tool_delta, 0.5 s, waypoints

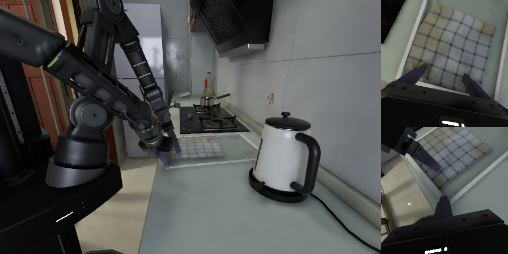R -95 343 605, 18 85 50, 94 0 -34, 0. L -72 343 775, 34 94 7, 20 0 -98, 110. Camera 1166, 0 31 95, 100 1 0

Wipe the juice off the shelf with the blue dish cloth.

R496499507501499500500 L499541501498500504500
